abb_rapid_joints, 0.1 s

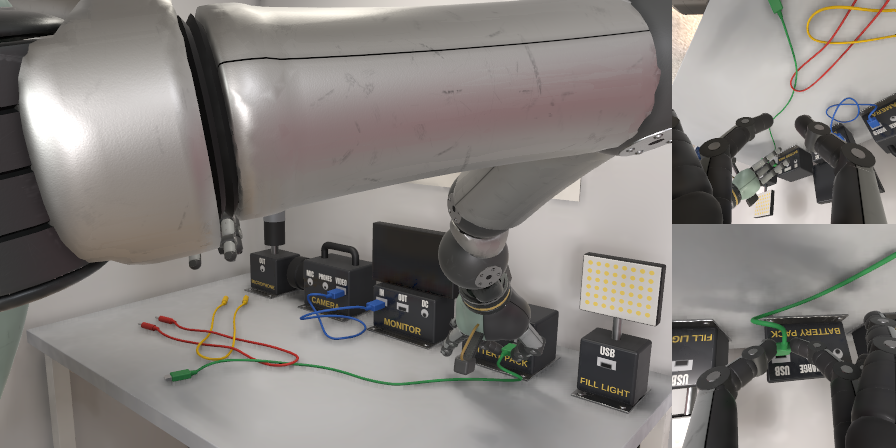R joints 101 30 -122 89 -33 -22 47, 748 -139 55, 67 14 -73, -16 99 4, 10, tips 0 -15 144, 23 81 144, 0 13 146, -23 84 143. L joints 130 44 -121 116 -61 19 23, 523 173 192, 17 -20 -96, 77 64 1, 21, tips 0 20 145, 23 -102 129, 0 -18 147, -23 -101 131. Torso joints 706. Base. Camera -11 -515 395, 72 66 -20, 68 -74 0
T_ROB_R: MoveAbsJ [100.6,29.9,-122.3,88.8,-33.0,-22.0,47.1], vmax, fine, tool0;
T_ROB_R: g_MoveTo 10.1;
T_ROB_R: Set_thumb [0.0,-15.3,144.1];
T_ROB_R: Set_index [23.0,81.0,144.2];
T_ROB_R: Set_middle [0.0,12.5,146.3];
T_ROB_R: Set_ring [-23.0,83.7,143.3];
T_ROB_L: MoveAbsJ [130.3,44.0,-120.6,116.4,-61.5,18.6,22.7], vmax, fine, tool0;
T_ROB_L: g_MoveTo 20.6;
T_ROB_L: Set_thumb [0.0,20.1,145.0];
T_ROB_L: Set_index [23.0,-102.4,129.4];
T_ROB_L: Set_middle [0.0,-18.2,146.6];
T_ROB_L: Set_ring [-23.0,-100.7,130.9];
Set_torso [705.7];
Set_base [0.0,0.0,0.0];

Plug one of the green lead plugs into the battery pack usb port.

T_ROB_R: MoveAbsJ [100.5,29.5,-122.1,87.7,-33.0,-21.3,46.6], vmax, fine, tool0;
T_ROB_R: g_MoveTo 0.0;
T_ROB_R: Set_thumb [0.0,9.4,131.3];
T_ROB_R: Set_index [23.0,80.8,144.4];
T_ROB_R: Set_middle [0.0,-25.9,121.7];
T_ROB_R: Set_ring [-23.0,88.6,139.6];
T_ROB_L: g_MoveTo 20.9;
T_ROB_L: Set_thumb [0.0,20.7,145.1];
T_ROB_L: Set_index [23.0,-102.6,129.3];
T_ROB_L: Set_middle [0.0,-18.3,146.5];
T_ROB_L: Set_ring [-23.0,-102.5,129.2];
